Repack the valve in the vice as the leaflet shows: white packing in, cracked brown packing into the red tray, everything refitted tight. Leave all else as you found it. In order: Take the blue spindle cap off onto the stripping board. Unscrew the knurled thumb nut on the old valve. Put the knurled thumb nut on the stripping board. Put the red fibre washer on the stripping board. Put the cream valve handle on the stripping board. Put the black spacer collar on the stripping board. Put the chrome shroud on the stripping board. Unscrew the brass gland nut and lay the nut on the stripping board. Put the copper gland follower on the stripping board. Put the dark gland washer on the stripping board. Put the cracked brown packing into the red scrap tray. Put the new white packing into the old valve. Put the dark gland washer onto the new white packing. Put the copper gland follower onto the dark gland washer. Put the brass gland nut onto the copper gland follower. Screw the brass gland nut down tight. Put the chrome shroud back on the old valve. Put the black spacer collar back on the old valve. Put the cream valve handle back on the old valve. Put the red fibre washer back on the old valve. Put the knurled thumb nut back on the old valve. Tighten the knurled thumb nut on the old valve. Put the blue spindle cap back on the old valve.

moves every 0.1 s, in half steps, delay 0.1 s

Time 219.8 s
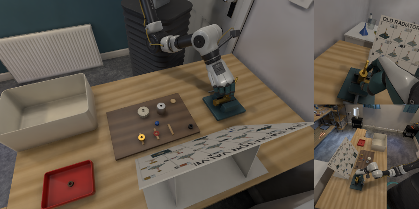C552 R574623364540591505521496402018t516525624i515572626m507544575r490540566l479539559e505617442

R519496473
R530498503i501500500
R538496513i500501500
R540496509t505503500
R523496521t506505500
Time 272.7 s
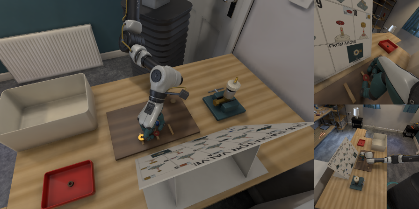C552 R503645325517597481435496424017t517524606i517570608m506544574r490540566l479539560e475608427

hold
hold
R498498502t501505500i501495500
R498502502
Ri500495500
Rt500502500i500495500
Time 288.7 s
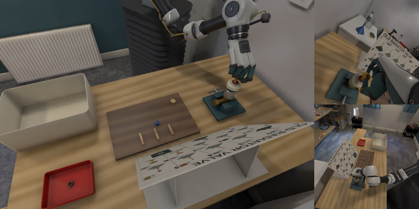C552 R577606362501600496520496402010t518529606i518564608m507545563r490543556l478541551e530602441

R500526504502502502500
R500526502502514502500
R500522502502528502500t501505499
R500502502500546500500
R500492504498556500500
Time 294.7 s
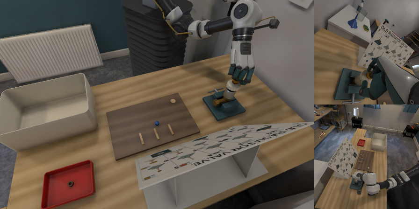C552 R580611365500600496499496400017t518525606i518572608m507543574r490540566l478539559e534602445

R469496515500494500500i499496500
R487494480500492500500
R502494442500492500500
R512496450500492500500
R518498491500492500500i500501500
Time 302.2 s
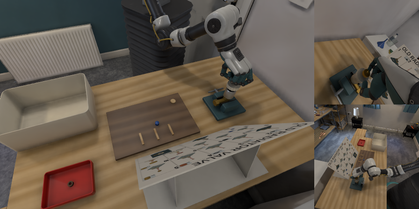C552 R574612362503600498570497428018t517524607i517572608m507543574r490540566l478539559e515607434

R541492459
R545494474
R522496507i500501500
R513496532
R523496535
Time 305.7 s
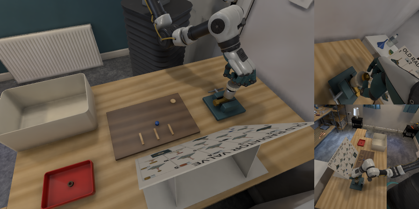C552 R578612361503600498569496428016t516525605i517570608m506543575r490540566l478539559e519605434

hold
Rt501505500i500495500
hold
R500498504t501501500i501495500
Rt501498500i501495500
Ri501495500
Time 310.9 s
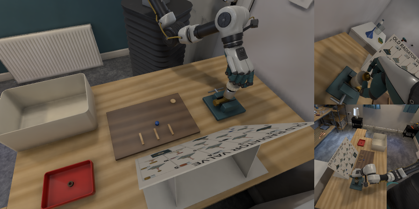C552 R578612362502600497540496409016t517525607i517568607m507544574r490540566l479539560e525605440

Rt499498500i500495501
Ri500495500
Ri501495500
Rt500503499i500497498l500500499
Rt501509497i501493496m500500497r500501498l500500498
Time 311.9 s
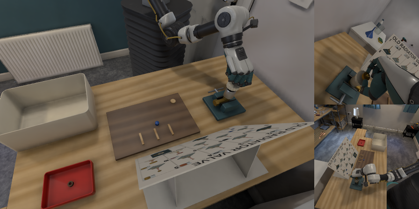C552 R577612362501600497540496409010t518528607i519563608m507544570r490540562l479539556e525605440

Rt500503498i501494497m500500497r500500497l500500498
Rt500504497i501492496m500500497r500501497l500500498
Rt500506496i501491495m500500497l500501498
R500496502t501508496i502489495m500500497r500501498l500501498
Rt501509495i503488494m500501498
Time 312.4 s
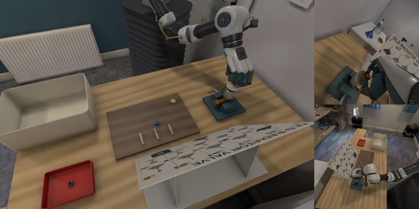C552 R577612362501600497540496409010t517528607i518563608m507544565r490541558l479540553e525605440

Rt501511495i503487493m500501498r500501499l500501499
Rt500511494i502486492l500501499
R502496504500508500500r499501499
R502496504500522500500r499501499
R500496504500540500500
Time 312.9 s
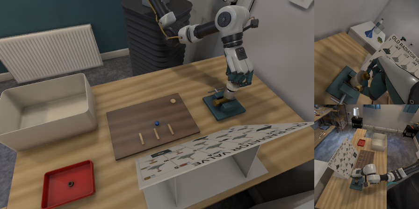C552 R577612362501600497537497407010t517529607i518563608m507545563r490542556l478542551e525605440

R500496504500554500500
R500496504500564500500
R500496504498566500500
R500496504498566500500
R500496504498560500500
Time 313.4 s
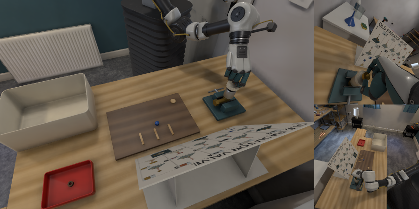C552 R577612362500600497491497400010t517529607i518563608m507545562r490542556l478542551e533602443

R500496502500546500500
hold
hold
hold
R500496502500502500500t501506497i501493497
R500496502500504500500t499500500i500499500
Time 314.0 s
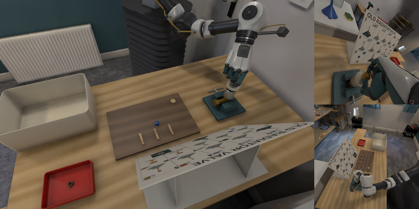C552 R577612362499600497466497406010t517529607i518563608m507545562r490542556l478542551e537597443

R502496502500506500500t500498500i500502500
R500496502500500500500t500495500i500504500
R500496502500478502500t500493500i499507499m500499503r500499502l500499501
R498496500500452502500t500495499m500499507r501497503l500499503
R498496500498428500500t500499500i499503500m500498507r500499506
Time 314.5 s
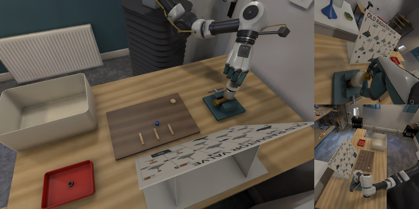C552 R577612362499600497469497405017t517524607i518568608m507544563r490542556l478541551e537597443

R498496500498416498500m500500506r500499504l501499505
R500496502500414498500m500500505
R502494502500424500500r500500502l500500503
R500496502500452500500r500500502l500500502
Rr500500502
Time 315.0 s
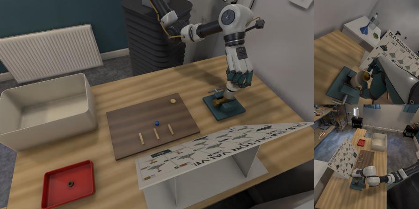C552 R577612362501600497532497405019t517523607i517571608m507543573r490540562l478540557e527605441

Rr500500502
Rr500500502l501500501
hold
Rt501505500i501495500m500500501r500500501l500499501
R500496502
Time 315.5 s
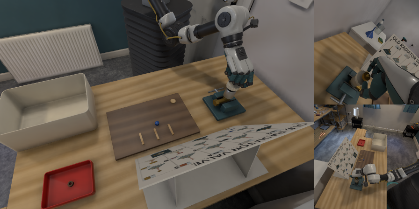C552 R577612362501600497540497409019t517523607i517570608m507543574r490540566l479540559e525605440

Ri501495500
Rt500502499i500495500
Rt499497499i500495500
Ri500497500
Rt501504498i501496497m500500499r500500499l501500499
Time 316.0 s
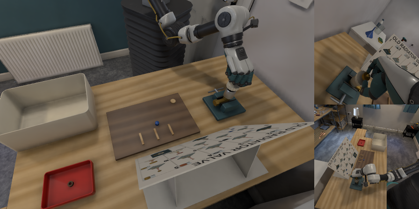C552 R577612362501600497540497409013t517525606i518563608m507543574r490540566l478539560e525605440

Rt501511497i502491495m500500497r500500497l501500497
Rt502515495i503487493
Rt501513495m500500497r500500497l501500497
Rt501515494i502485492m500500497r500500497l501501497
Rm500500497
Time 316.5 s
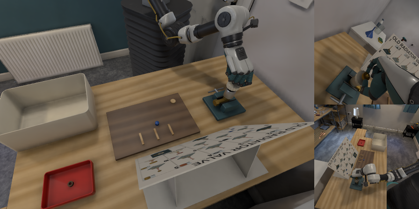C552 R577612362501600497540497408010t517528606i519563608m507543571r490540562l479539556e525605439

Rm500500497r500500497l500500498
Rm500500497l500500498
Rm500500497r500501497l500500498
hold
Rm500500497l500501499
hold
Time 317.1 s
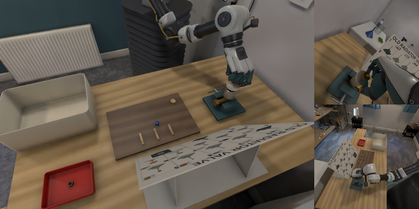C552 R577612362501600497540497409009t517529607i518563608m507543566r490540558l479540552e525605439

Rm500501498r500501499l500501499
hold
R500498502498508500500
R500498502498522500500m500501500r499501499l500501499
R500498502500540500500
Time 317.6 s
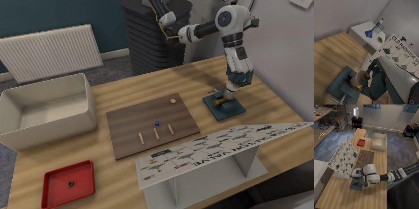C552 R577612362501600497537497407010t517529607i518563608m507544563r490541557l478541551e526605440

R500498502500554500500
R500498504498564500500
R500498504498568500500
R500498502500566500500
R500498502500560500500
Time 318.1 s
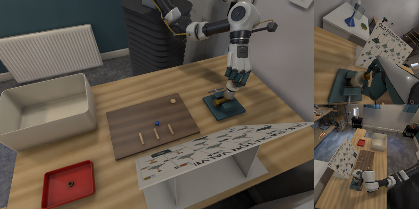C552 R577612362500600497491497401010t516529607i518563608m507545563r490542556l478542551e533602443

R498498502498544500500
R498498502498524502500
hold
hold
hold
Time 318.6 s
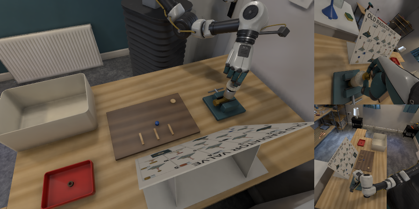C552 R577612362499600497466496406010t515529607i518563608m507545563r490542556l478542551e538597443

R498498502500504500500t502507497i501491496
Rt499500500i500499500
R500498502500504500500t500498500i500502500
Rt500495501i500504500
Rt500494501i499507499m500499503r500499502l500499501
R502496504500496500500t501495499m500499507r500498506l501497503
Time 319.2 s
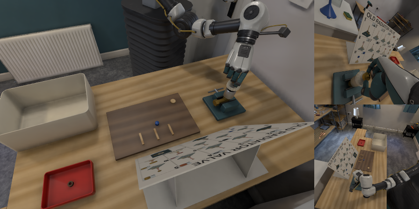C552 R577612362499600497464497407014t515526607i518565608m507545563r490542556l478542551e538596443

R521496517500494500500t502500499i500503500m500498507r500500505l500499504
R537496529500492500500m500500506r500500503l500499503
R525496519498492500500i500499500m499500504r500500502l501499505
R496500504500490500500r500500502
R472502501500492500500i500494498m500500503r500500502l501500504
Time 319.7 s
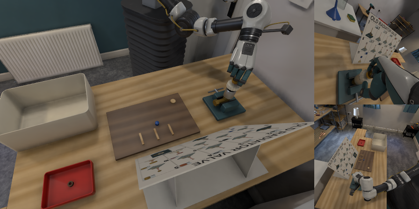C552 R582611365499600496468496405020t517524607i517574609m507544572r490541562l478539556e540595445

R462502509500492500500m500500504r500500502
R465502521500492500500i500495498r500500502
R471498523500492500500i500494498m500500501r500500502
R478494487500492500500i501494498m500500499
R484492447500492500500r500499501
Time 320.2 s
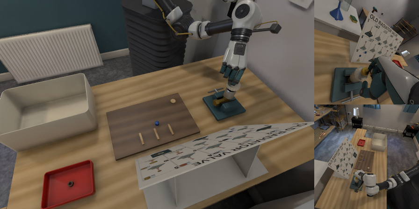C552 R575612366499600496476496403018t517524607i517570608m506543575r490541565l479539560e535602447

R498494450500492500500
R515496485500492500500i500502501
R532496507500492500500t502502499
R540496503500492500500t505501499
R542494490500492498500
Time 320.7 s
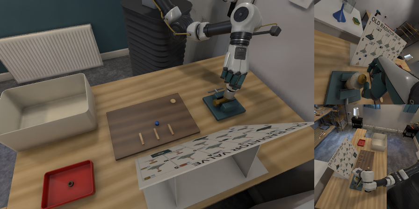C552 R574612360499600497482497402016t511524606i517568607m506543574r490540566l479539560e534599441

R540496489498492496500t512500499
R539498523498492498500t515501499
R532504559500492498500t517502499
R520506551500492498500t518502499
R493502518500494500500t510501499
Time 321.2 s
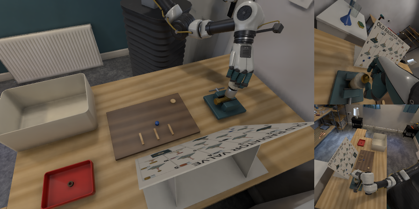C552 R580611363500600496490496401016t514524606i517569608m506543574r490540566l479539560e536599444

R468504499500492502500t499499500i500501500
R456502502502492502500t495499501
R454502512502494502500i499500500
R465500515500494500500i499498500
R483494481500492500500
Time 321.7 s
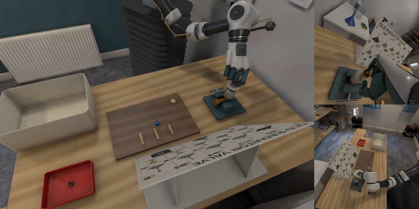C552 R576612365500600497497497400017t518525606i517571608m506543574r490540566l479539560e532604445

R498494444500492500500t499500500
R510492452500492500500
R518498491500492500500
R529496515500492500500
R539494515500492498500
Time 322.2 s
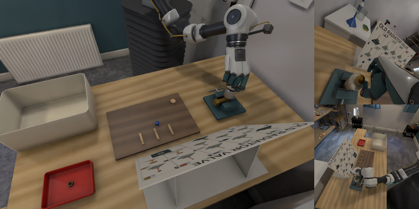C552 R574612358500600497503497400017t514525606i517570608m506543574r490540566l479539560e530602440

R544494502500492498500t506498501
R544496500500492498500t510498501
R531500533500492498500t513499501
R518506565500492498500t516500500
R504508554500492500500t517498501
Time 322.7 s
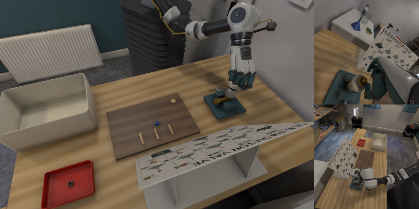C552 R579610360500600496510496401015t507526606i517570608m506543574r490540566l479539560e533600441

R491502518500492500500t509499500
R470504493502492502500t498500500
R458502494502492500500t494500500
R456502504500494502500i500498499m500500502
R468498513500494500500i500497499
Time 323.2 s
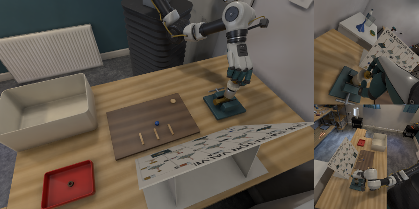C552 R577612365501600497518497402018t519524607i517572608m506543574r490540566l479539560e529605444

R502496502500496500500m500501500
R527494481m500500499
R531494477
Ri500501500
Ri500501500
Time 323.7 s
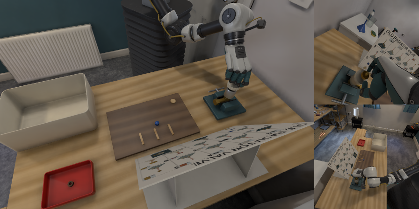C552 R577612362501600497521497402017t517524607i517569608m506543574r490540566l479539560e529604442

hold
hold
hold
Rt500505500i500495500
R502498504
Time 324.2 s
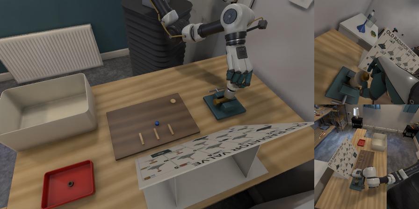C552 R577612362501600497520497402017t517524607i517570608m506543574r490540566l479539560e529604442

Rt500503500i500495500
Rt500498500i500495500
R500496502i500495500
Ri501495500
Rt501503499i501498499
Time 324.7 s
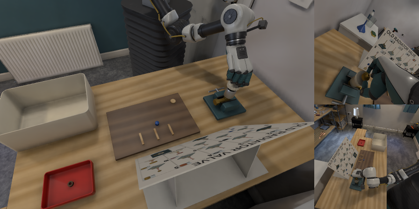C552 R578612362501600497520497402013t517525607i518562608m506543574r490540566l479539560e529604442

Rt501509497i501493496m500500498r500501498l500500498
Rt501514495i502489493m500500497r500500497
Rt501514494i502487492m500500497r500500497l501500497
Rt501515494i503485492m500500497r500500497
R500496502500502500500m500500497r500500497l501501497
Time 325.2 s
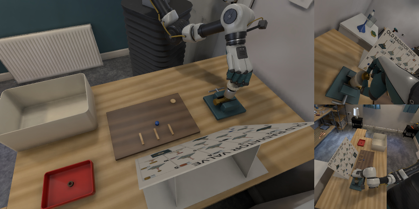C552 R577612362501600497520497402010t517528607i518562608m506543571r490540563l479539557e529604442

R500496502500516500500m500500497r500500497
R500498502500534500500t501514493i503484491m500500497r500500497l500500498
R500498502498554500500m500500497r500501497l500500498
R500498502498568500500
R500498502500574500500t505514493i503485492m500501497r500501498l500501498
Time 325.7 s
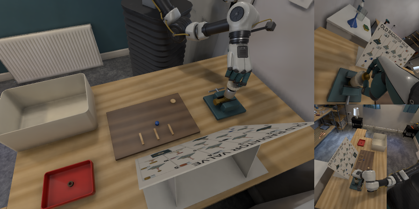C552 R578612363500600497495497400009t514528607i518562608m506543566r490541559l479540553e533602443

R500498502500576500500
R502498502500576502500
R504498502498576502500t508514492i501485491m500501499r500501499l500501499
R504498500500570500500
R504498500500562500500
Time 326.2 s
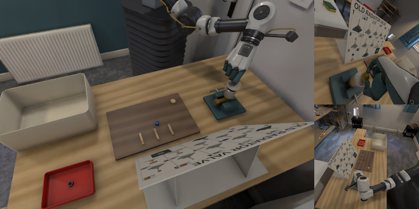C552 R577612363498600497437496422008t510529607i518561608m506545563r490542557l478541551e542590441

R504498498498540500500t511513492i503486492r499501499
R504498496498518500500
Rt513513493i502487493
hold
hold
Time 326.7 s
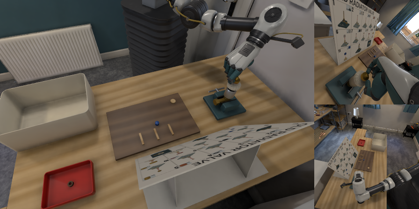C552 R577612364497600498421497438007t509531607i518561608m506545563r490543556l478542551e545582438

R506498496500502500500t507507497i501493497
R506498496500504500500t500500499i501500500
Rt500497500i501502500
R504496496498504500500t500495501i500504500
R502484500t504491500i499510499m500499503r500499502l500499501
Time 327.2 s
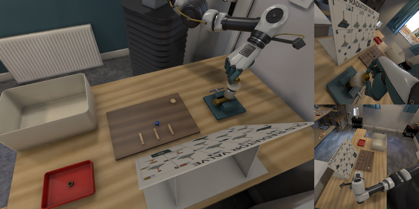C552 R577612363497600498420497440009t507529607i519563608m506545563r490543556l478542551e545581437

R498470502t507491500i498509499m500499507r501497503l500500503
R492450502t508494499i499505500m500498507r500498506l500499503
R482444499500496500500t505500499m500500506r500499504l501498506
R460468489500484500500t503503499m500500505r500500503
R437506480502470500500t501503500r500500502
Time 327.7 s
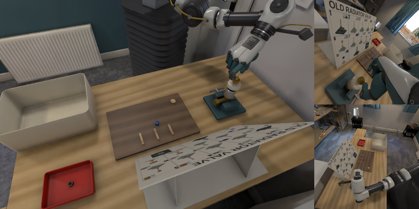C552 R576603362497600497421496439021t516521606i517571608m506543571r490540562l478540556e546579436

R423532475500462500500r500500502l500500502
R419538475500460500500m500500501r500500502
R421538477500460500500r500500502
R423538477500458500500r500500502
R423538477498460500500
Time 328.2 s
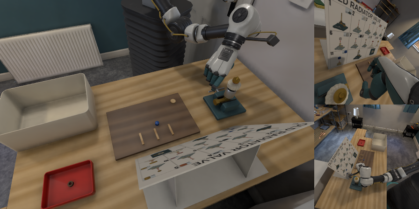C552 R557611356499600498444497417019t516523606i517571608m506543574r490540565l478539559e531598435

R423538477498460502500
R423538475500460500500
R423536475500460500500
R421538475500460500500
R423538477498460500500
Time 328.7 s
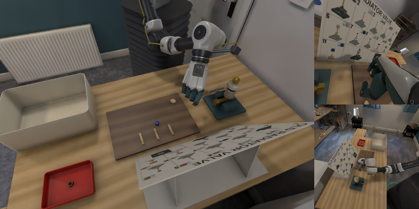C552 R538622349499600497476497403019t516523606i517571608m506543574r490540566l478539559e505610433

R425536477500460500500
R423536477500460500500
R423536475500460500500
R423538475500460498500
R423538475500460498500
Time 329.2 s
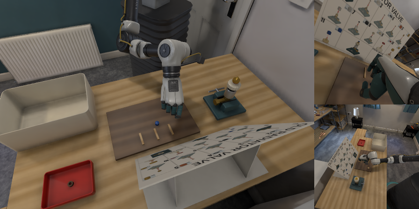C552 R520632343500600497510497401019t516523606i517571608m506543574r490540566l478539559e471610429

R425538477500462498500
R437540480500468498500
R451542486498476498500
R472538493
R488530498500496500500
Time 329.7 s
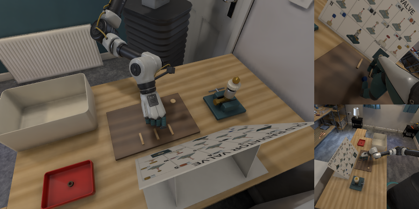C552 R504643337501600497537496407019t516523606i517571608m506543574r490540566l478539559e447597427

R498516500
hold
hold
hold
R500500502t501505500i500495500
R500502502
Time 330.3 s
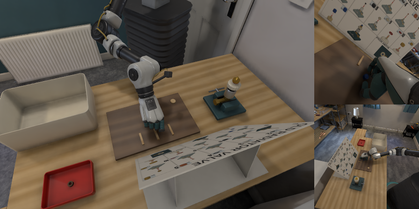C552 R504646337501600497537497407019t516523606i517571608m506543574r490540566l478539559e447598428

Ri500495500
Ri501495500
Rt500501500i500495500
Rt500502500i500495500
Rt500503500i500495500
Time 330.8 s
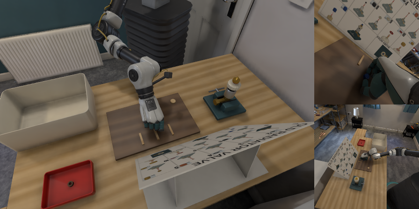C552 R504647337502600497537497407009t517529606i518563608m506543574r490540566l478539559e447598428

Rt501504500i501495500
Ri501495500
Rt500500499i500498499
Rt500502498i501496497m500500498r500501499l501500499
Rt500506497i501494496m500500497r500500497l501500497
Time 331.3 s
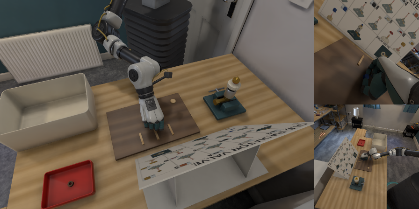C552 R504647337501600497537497407005t518530607i518558608m506543574r490540566l478539559e447598428

Rm500500497
Rt500507497i501493497m500500497r500500497l501500497
Rm500500497r500500497l501500498
Rm500500497l500500498
Rt501506497m500500497r500500497l500500498
